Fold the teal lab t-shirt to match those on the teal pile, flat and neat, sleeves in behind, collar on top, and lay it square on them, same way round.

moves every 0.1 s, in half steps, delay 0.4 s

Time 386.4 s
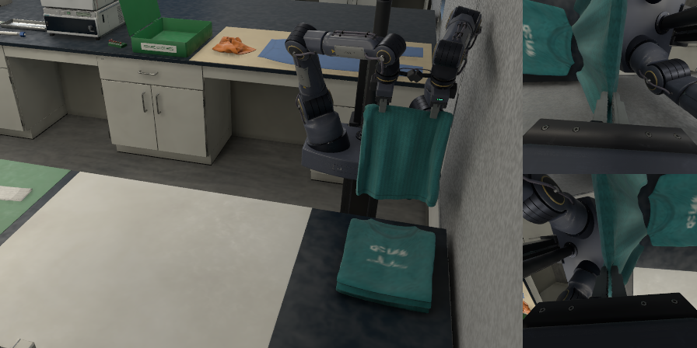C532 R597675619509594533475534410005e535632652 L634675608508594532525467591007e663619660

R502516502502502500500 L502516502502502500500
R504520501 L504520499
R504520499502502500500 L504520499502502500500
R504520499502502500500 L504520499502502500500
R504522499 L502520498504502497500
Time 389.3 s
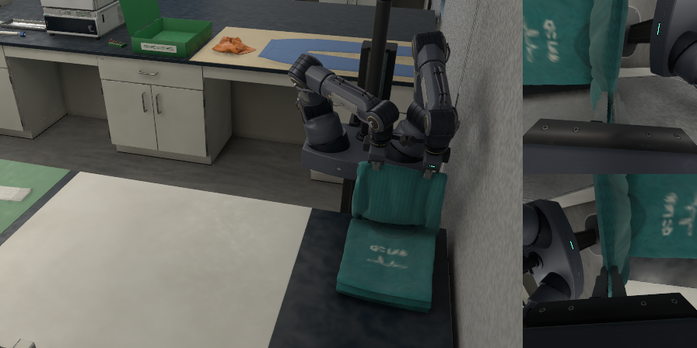C532 R591712591511593536473538411005e537649632 L627712579511593536527462589007e629629632

R495514485 L495514485
R489528467498500500500 L489530467
R487538458498500500500 L487538456498502500500e471536457
R488536460496502501500 L487536458
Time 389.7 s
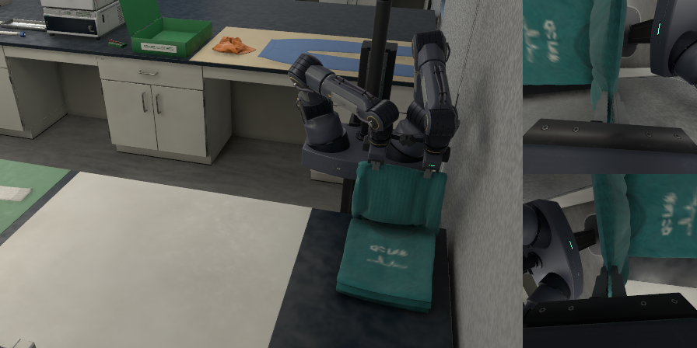C532 R591711591511593536473538411005e537649632 L627711579511593536527463589007e629629632

R488536462 L488534462498500500500
R488534464496500501500 L488534464496500501500
R488534464496500501500 L488534464
R488532464494500501500 L486532464
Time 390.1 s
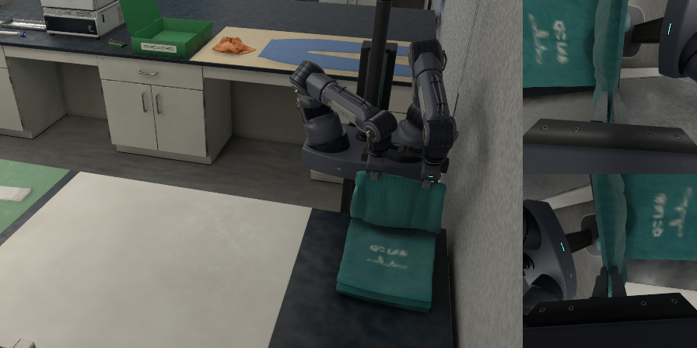C532 R588719582510593535473536411005e539655627 L625719571511593535528463589007e624636624

R488532464494500501500 L488530464496500501500
R489530466 L489530467
R489528467495500503500 L489530467496500503500
R490528469493500504500 L490528469496500503500
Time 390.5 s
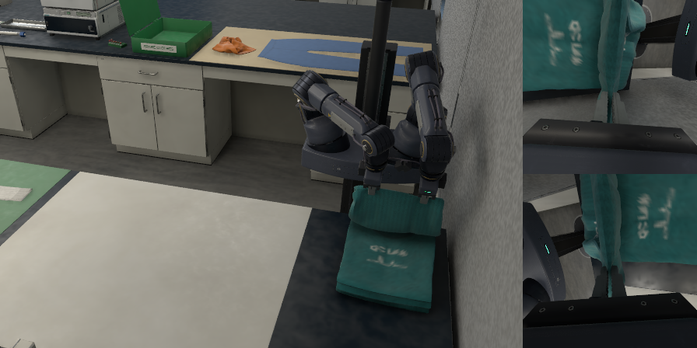C532 R585726574510594532472534410005e541661623 L622726562511594534527465589007e621643616

R490528471492500502500 L492526471e488534474
R490524473494502501500 L490524473496500501500
R490522473492502502500 L490524473494500501500
R493522475492500502500 L493522475
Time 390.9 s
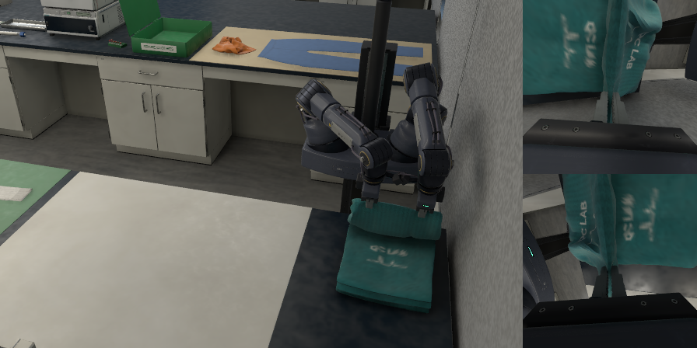C532 R583733566508595529472530409005e544666619 L620733555509594532528467590007e620649610

R493520477492500502500 L493520477496502501500
R494518479493500504500 L492518479495502503500
R492518481493500504500 L492518481495500503500
R492516481492500502500 L494516483496500501500
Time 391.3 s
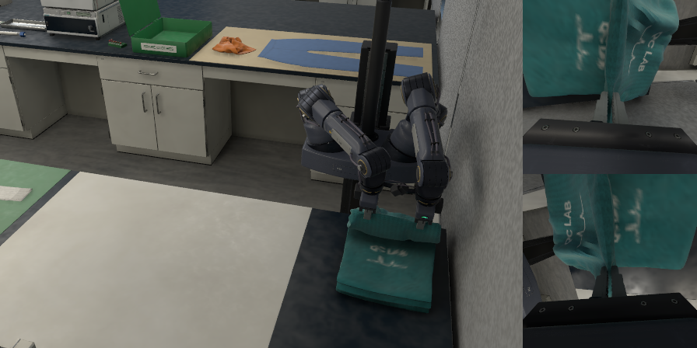C532 R581738560508597524472526408005e545671617 L618738549509595529528469591007e619655606

R492516483492500502500 L494514483496500501500
R495514485 L495514485496500501500
R495512487494502501500 L495514485496500501500
R495512487492500502500 L495514487496500501500
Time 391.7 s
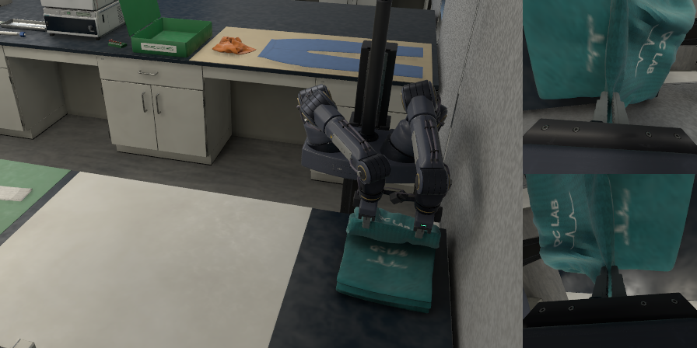C532 R580742555506598520472521406005e547673616 L617742544508596526528472592007e619659603

R493512487 L495510487
R496510489494500501500 L496510489496502501500
R499506494
R498500500 L500500500
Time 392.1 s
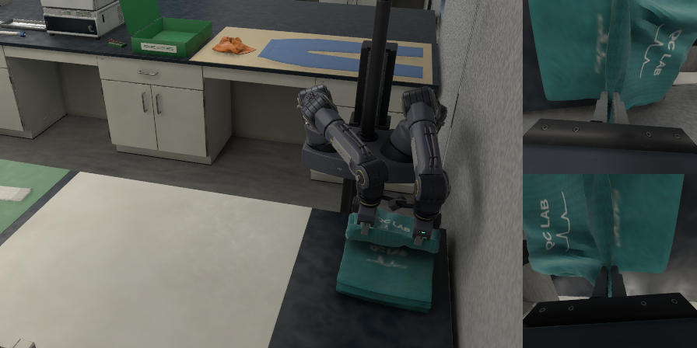C532 R579746552505599515471516406005e547675615 L615746540508597524528475593007e619663600

hold
hold
hold
hold
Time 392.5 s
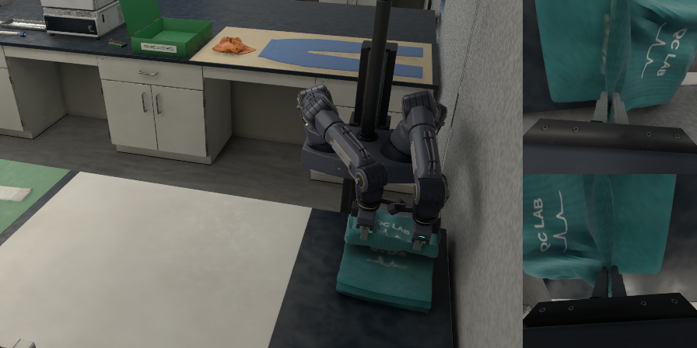C532 R578747550504599513471514405005e548676615 L615747539507597523529476593007e619665599

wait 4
R500502498498500500500 L498502498
R497506495496500503500 L497506495498500500500
R496508491495500503500 L496508491496500503500
R496508489492500502500 L496508489495500503500
R495512487490500502500 L495512485494500501500
R492514483490502502500 L492514483492500502500
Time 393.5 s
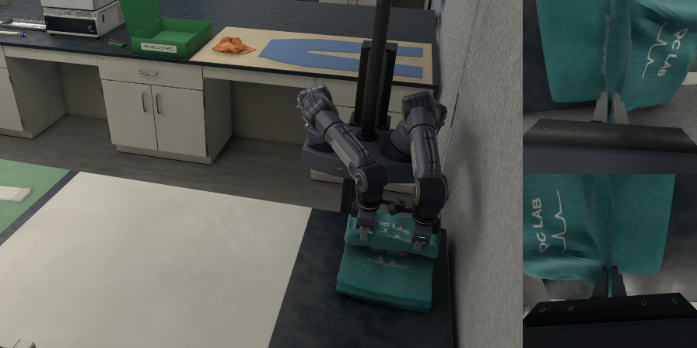C532 R578748549503599512471513405005e548677614 L615748538507597522529476593007e619666599

R492518481490502502500 L492518481492500502500
R492518479489500504500 L494518479493500504500
R493520475489500504500 L493520475491500504500
R492520473488500502500 L490520473490500502500
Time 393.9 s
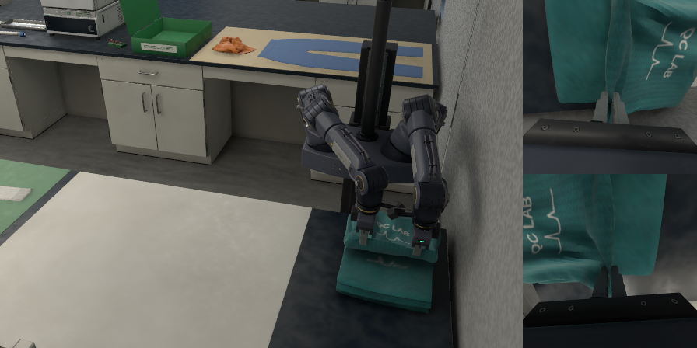C532 R577751545502600506471507405005e548678614 L614751534506598519529481594007e619668598

R490522473486500503500e502526491 L490520473490500502500
R490520473487500505500e503526493 L493520475490502502500
R491518475489500504500 L493520475491502504500
R493518477490500502500 L491518477491500504500
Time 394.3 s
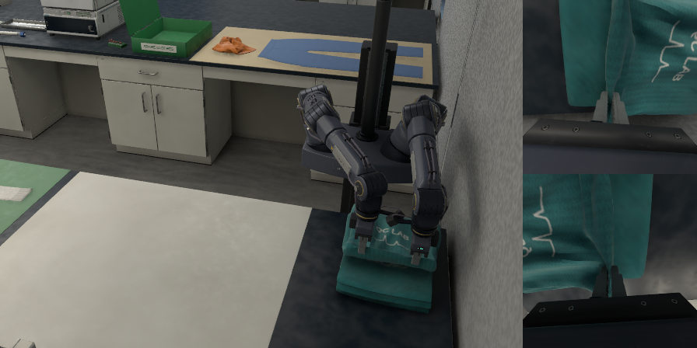C532 R575755541500600500471500404005e549680614 L612755529504599514529486595007e619671596

R492518481490500502500 L494518479492500502500
R492514481490500502500 L492512481492500502500
R493512485 L493512485494500501500
R495510487494500501500 L495510487494500501500
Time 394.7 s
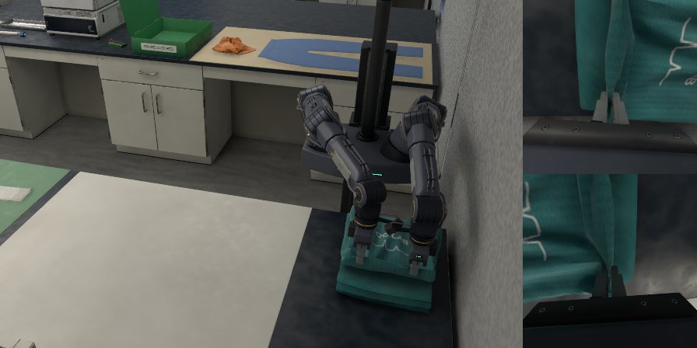C532 R573760534497600491471491405005e550686612 L610760523502600507529493595007e620678593

R498508490 L498508490
R496506493496500501500 L496506493496500503500
R497502496496500501500
L500500498498500500500
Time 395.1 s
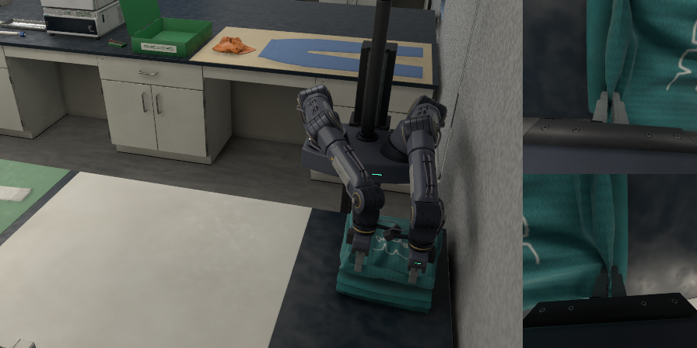C532 R572763530496599487471486405005e551689612 L609763519501600503529497596007e620682592

hold
R498500500 L500500502
hold
hold
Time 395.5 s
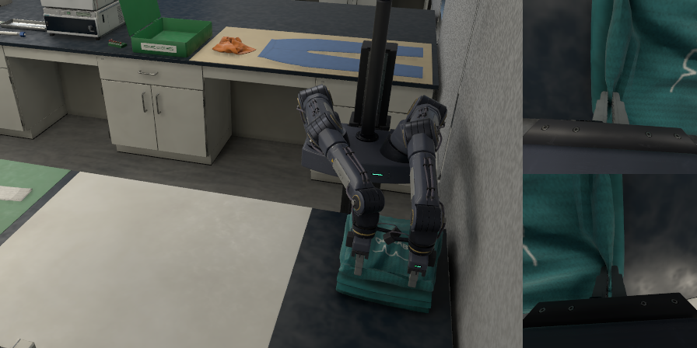C532 R572764529496599485471484406005e552690611 L608764518500600502529498596007e621684591

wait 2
R498498498498500500500 L498498498498500500500
R497498495496500503500 L497496495496500501500
R496498493495500503500 L498496492
R496496493494500501500 L498496492496500501500
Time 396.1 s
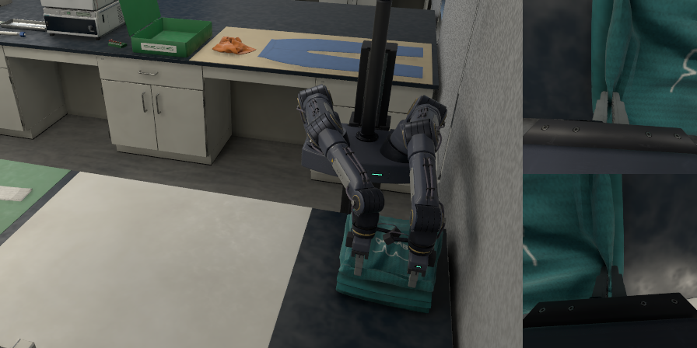C532 R572764529496599485471484406005e552690611 L608764517500600502529498596007e621684591

R497496495 L497498496
R498498500498500500513 L498498500500500500511
hold
hold
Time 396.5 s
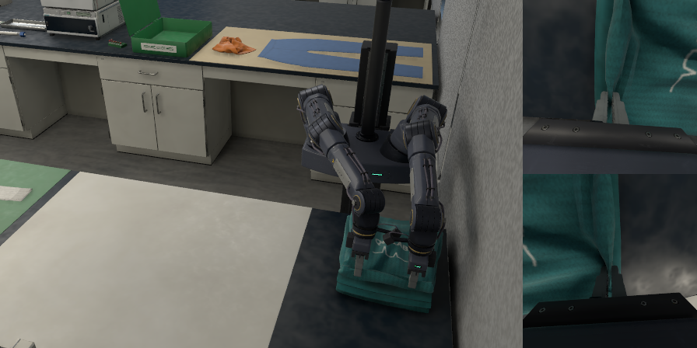C532 R571764527494598483472482406005e553690611 L608764516500600500529500596007e621684591

hold
hold
hold
hold
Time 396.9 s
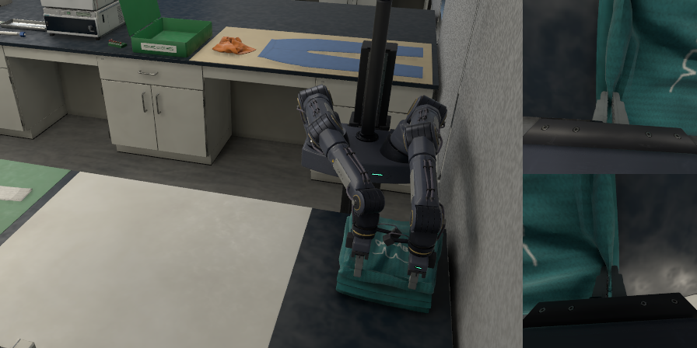C532 R571764527494598482472481406012e552690611 L608764515500600500529499596007e621686590

hold
hold
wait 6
L499498506
hold
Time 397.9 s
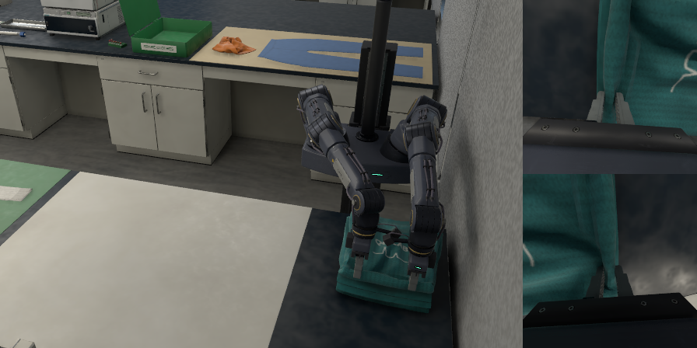C532 R571764527494598482472481406018e552690611 L608764515500600500529500596018e621686591

hold
L500498502
R499498504500500500506 L500498502500500500506
R498498502 L500498500498500500500
R497496496498502500517 L497496496496500501517
R496496493494500501500 L496494493494500501500
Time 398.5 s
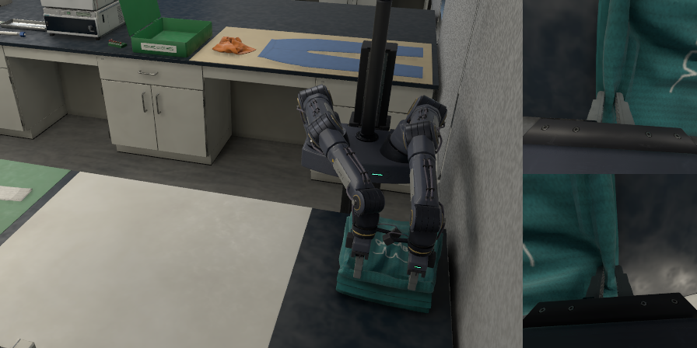C532 R571764527494598482472481406018e552690611 L608764516500600500529500596018e621685591

R496494491492500502524 L496494491494500501511
R496494489492500502500 L496492489494500501500
R496494489492500502504 L496494489494500501503
R496496491494500501500 L496494491
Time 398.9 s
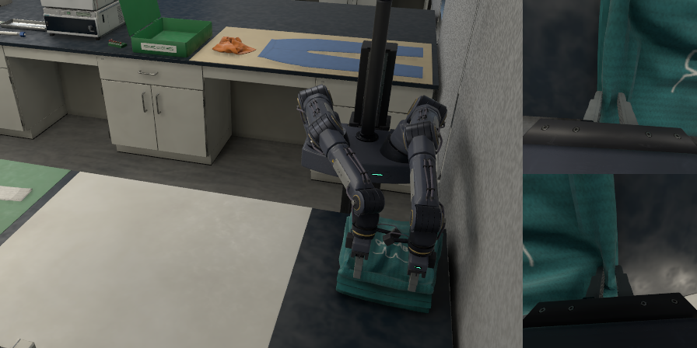C532 R571764526494598481471480406024e553690611 L607764514500600498529502596035e621685591

R495496495494500501500 L497496495496500503500
R498496498
hold
hold
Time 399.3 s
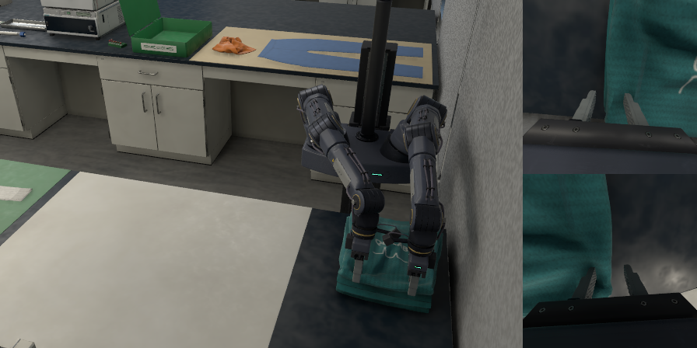C532 R570763523493597475472474408046e553690611 L606763511499600494529506596046e622687590

hold
R499486504 L501484504
R501472506 L501470506
R502460510502500500500 L502460510
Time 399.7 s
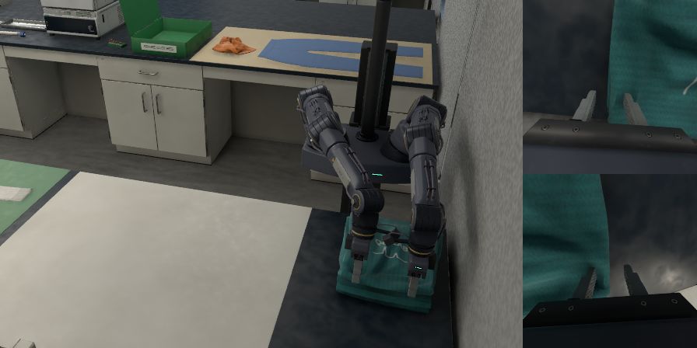C532 R569762522492596474472472408046e553690611 L606762510498600493529507595046e622686590

R503460514 L503460514
R503454516502500500500 L503454516e488470513
R504448518504500499500 L504450520e491464514
R506442527506500499500 L505442525e494452520
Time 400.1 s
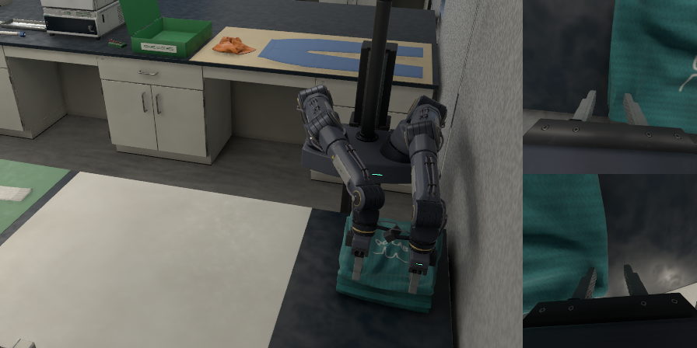C532 R570758522492596474472473408046e552687612 L606758511498600493529507595046e622683591

R507440535508500498500 L509438533502500498500
R509434545508500498500 L511434545504500497500
R513434552509500496500 L513432552
R514434558511500496500 L516432558504500499500
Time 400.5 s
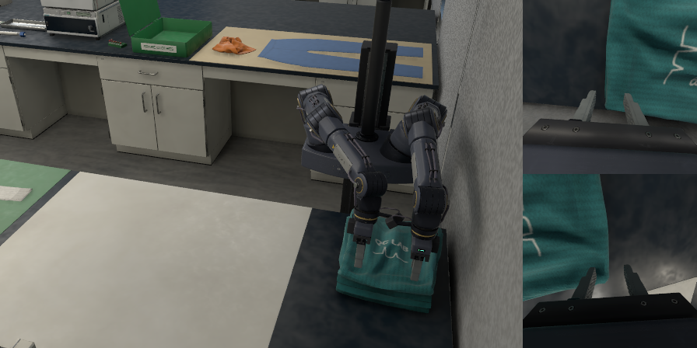C532 R571747526493597477472476407046e551679614 L607747514498600493529507595046e620672595

R515432562511500496500 L517432564
R517438564512500498500 L517440564504500499500
R517444562512500498500 L515444562504500499500
R516450560512500498500 L516450558504500497500
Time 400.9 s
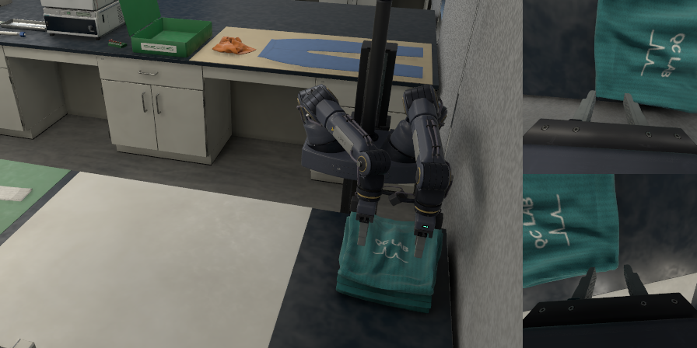C532 R573733536495598483471483406046e547667619 L610733525498600495529505596046e620657604

R514454558509500496500 L516454558504500497500e505458544
R515462554507500496500 L515462554e506464540
R512468549508500498500 L512466551502500500500e510468537
R513474542508500498500 L511472543502500500500
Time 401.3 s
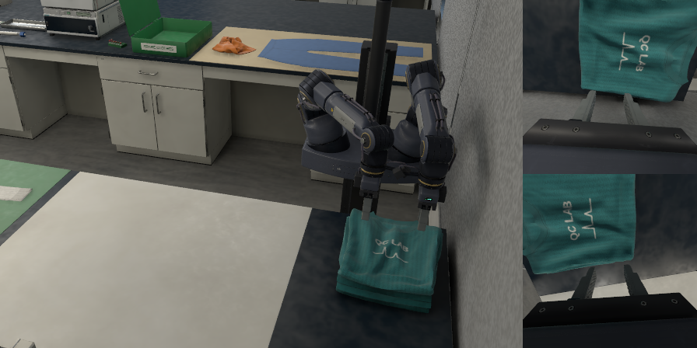C532 R577721549497600491471491405046e545656625 L614721537499600497529503596046e623643615

R510476539508500498500 L510476539
R509480535 L511480534502500500500
R508484529504500499500 L508484529
R506490519e492500502 L504490520502500500500
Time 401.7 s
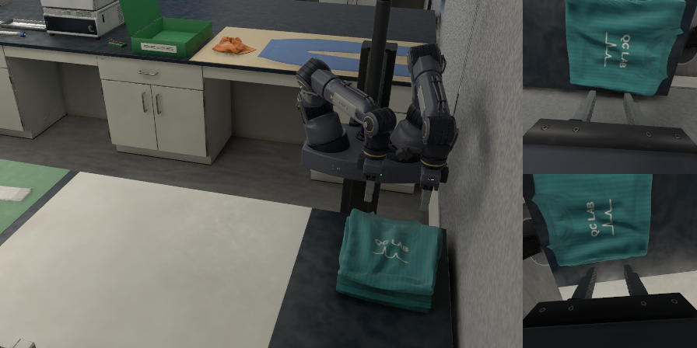C532 R580714559499600497471497404046e543650629 L617714548500600499529502596046e625635624

L502496508
hold
hold
R495506507 L501504506499500496500
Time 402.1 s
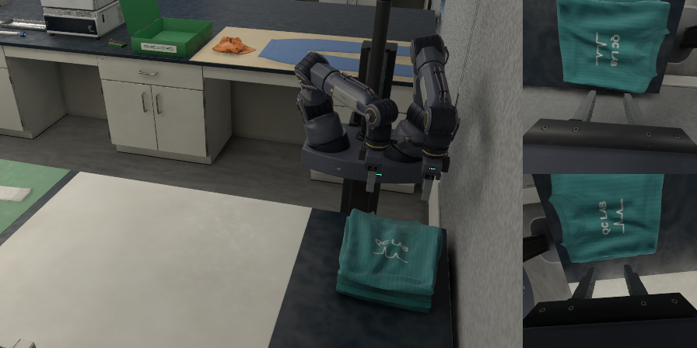C532 R582711564499600500471500404046e542648632 L619711553500600499529501596046e627632629

R491514514 L504512509498500492500
R487520515 L504516511496500491500
R487520517500500498503 L509516513496500491503
R485524517 L509520513496500489500
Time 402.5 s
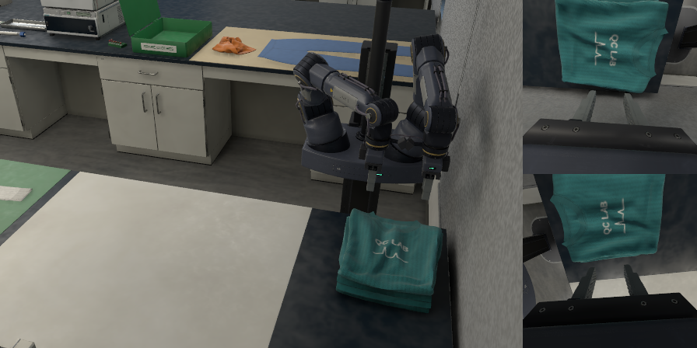C532 R582711565499600500471500404046e541648632 L619711553501600500529500596046e627631629

R485524517500500500500 L509522513498500488504
R484528520 L513526514497500486500
R484532522 L515526515495500487500e471506510
R482536524 L518530517495500485500
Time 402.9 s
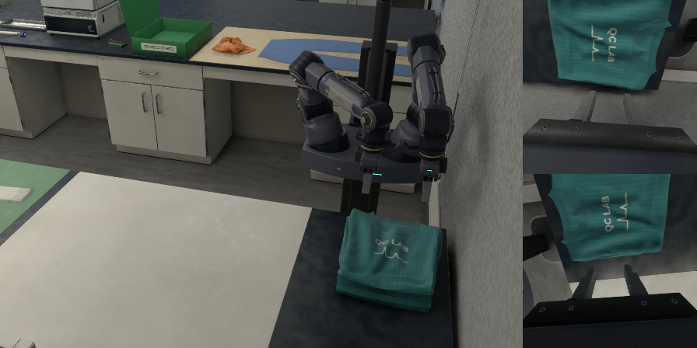C532 R579716568500600500471500404046e538647633 L620715555507600498529500596046e625631631

R481538524500498500505 L520534516494500483504
R481540526 L524538516494498483500
R481544526500500500503 L526540517494498483503
R483546526 L530542516494500481500
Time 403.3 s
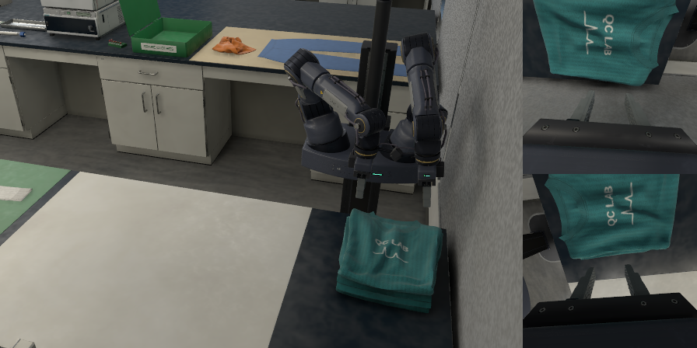C532 R575723572500600500471500404049e533646635 L623722558518598494529500596050e619632633

R485548528500500500506 L532544516494500481504
R485548528 L538546515494500479500
R485548528500500500505 L546546513494500479503
R487546527 L547546511494500481500
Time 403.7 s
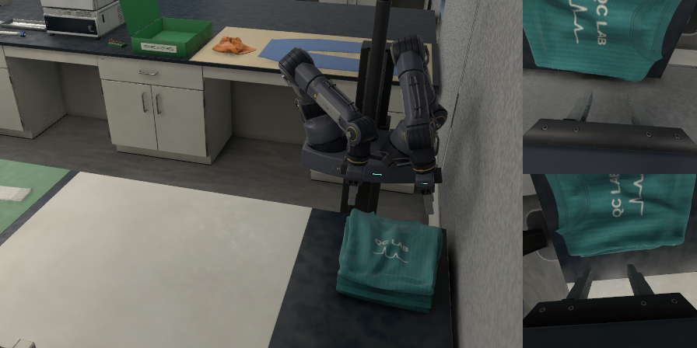C532 R571733577500600500471500404057e529646637 L629730561531595490528500596057e613635634

R489544525 L547546509494500483500e460540484
R490546522 L545548509497500486500e465540481
R491546518 L540546508498500492500
R495542515 L532544506
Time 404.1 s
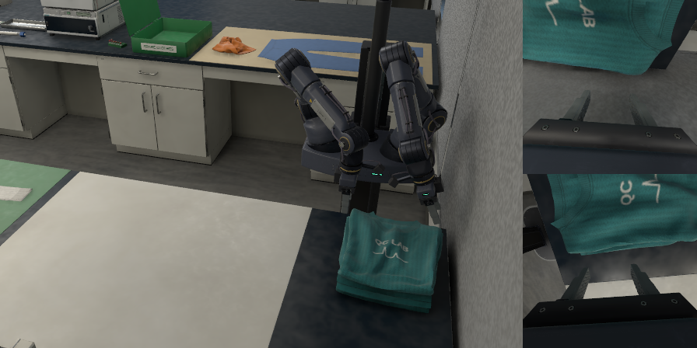C532 R568744583500600500471500404068e527647637 L638741563545588486528500596064e605641633

R498540513 L528544507
R500536510 L522542506
R500536508 L515540505
R499534504 L509534502
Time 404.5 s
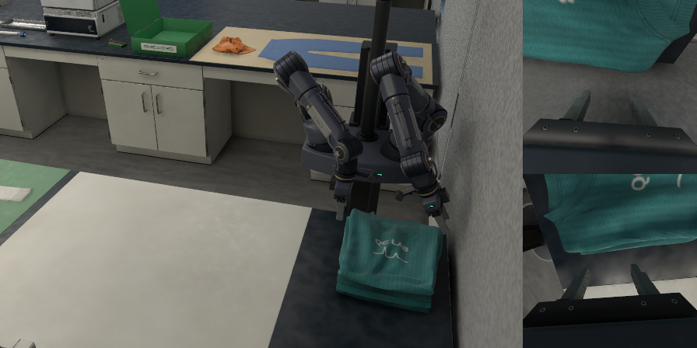C532 R566754586500600500471500404068e526649636 L646751565551585485528500596064e600648628

R500530502 L504532501
R500526502 L502528502
R500524502 L502526502
R500522502 L500524502
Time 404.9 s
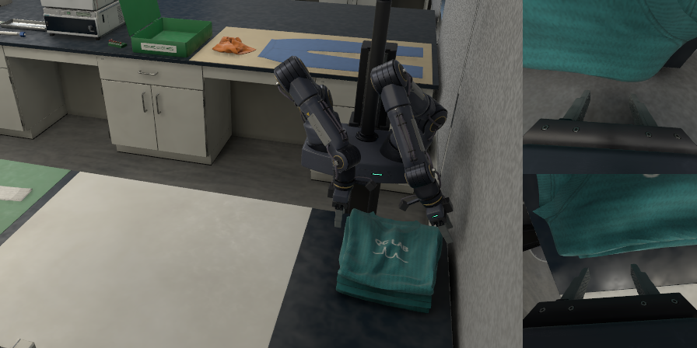C532 R566762588500600500471500404068e526652633 L650760565551585485528500596064e600652623

R500520502 L500522502
R500510502 L500512502
hold
hold
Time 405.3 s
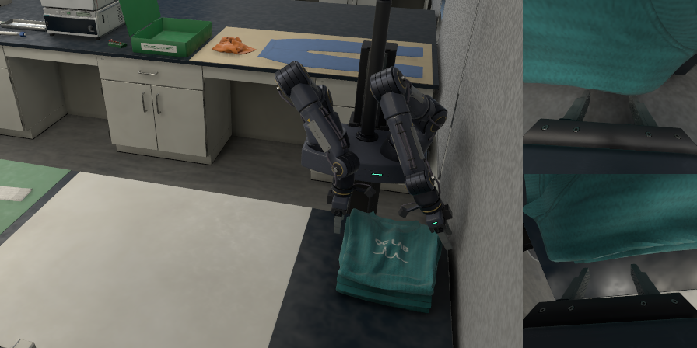C532 R566767588500600500471500404068e527655630 L650766565550585485529500596064e599656620

R500500502
hold
hold
hold
R502498500 L502498500
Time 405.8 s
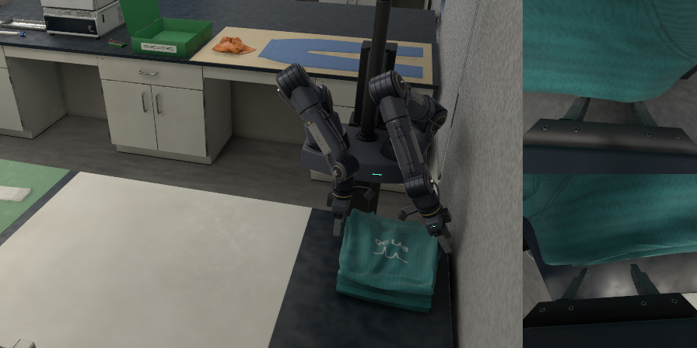C532 R566769588500600500471500404068e527656629 L650768565550585485528500596064e598657619

L502498500500500498500
hold
L498500502
hold
R502500502 L498500502
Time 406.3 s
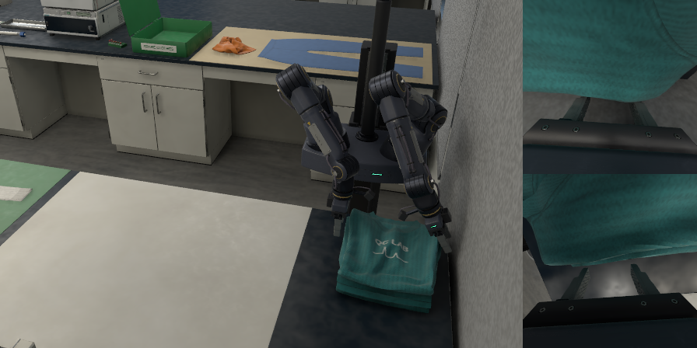C532 R566769588500600500471500404068e527656629 L650767565551585485528500596064e598658619

R506500501 L495498503
R508498498 L491498504
R508498498 L491498504
R508498498 L491498504
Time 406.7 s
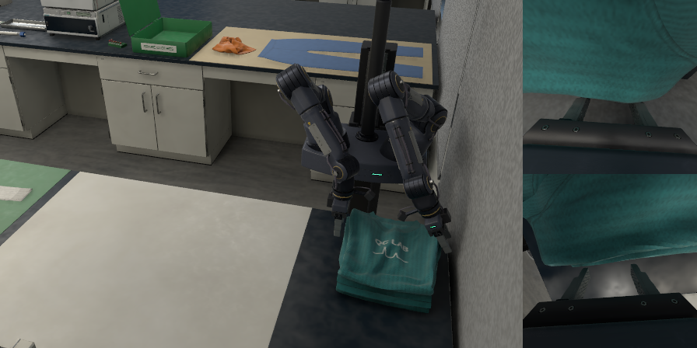C532 R566769588500600500471500404068e527656629 L650768565551585485528500596064e598658619

R510498500 L489498504
R510498500 L489500506
R510500500 L491500506e489506506
R510500500 L491498504
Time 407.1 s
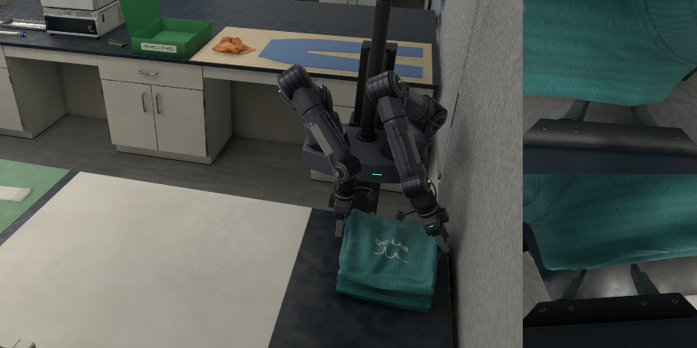C532 R568769587500600500471500404068e528657629 L648768565551585485529500596064e597658620

R510498500 L491498504
R508498498 L489500504
R508500498 L489500504
R508500500 L493498504
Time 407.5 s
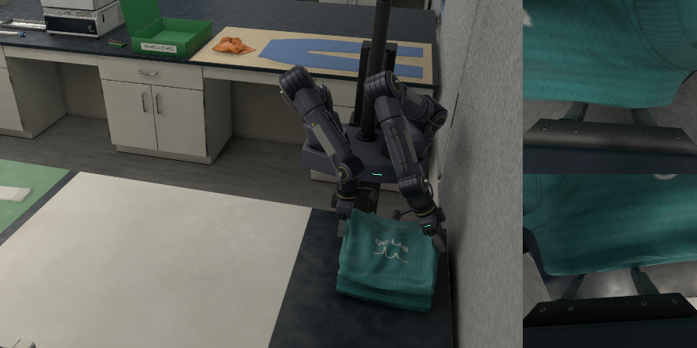C532 R570769587500600500471500404068e530657628 L646767566551585485529500596064e595659622

R504498501 L496498503
R500498502500500500503 L502500502
R500498502500500500503 L502500502
hold
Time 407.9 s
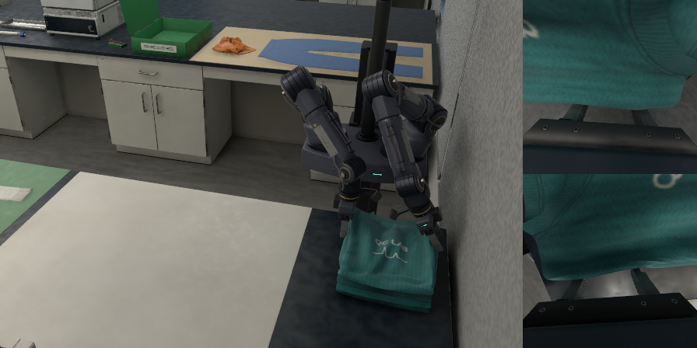C532 R571769586500600500471500404068e531657627 L643768567551585485529500596064e594659623

hold
hold
hold
R489496504498500498497 L514496497
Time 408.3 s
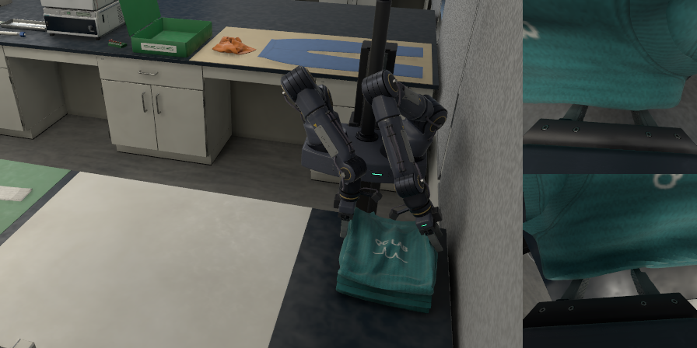C532 R571769586499600501472500404071e531657627 L644768567551585485529500596064e594659623

R479494506 L524492495498500502500
R481488506 L522488496
R491482504 L512482498
R496470501 L504474499
R500458500 L500464500
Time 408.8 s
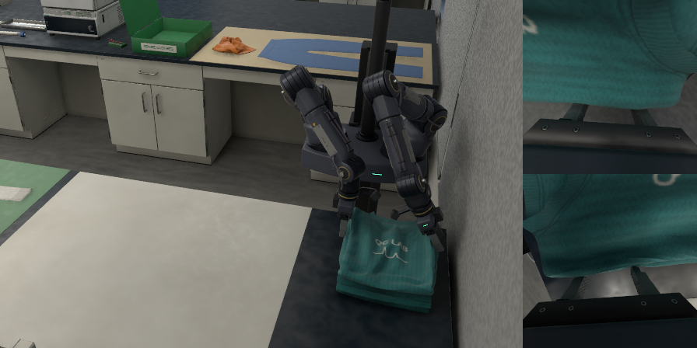C532 R569768587500600500472500404068e529656629 L646767566551585485528500596064e596658622

R502448500500500500503 L500456498
R502446498500500500505 L497450496500500500504
R503444493 L491446496500500502500
R506444489500500500506 L481444496501500506512
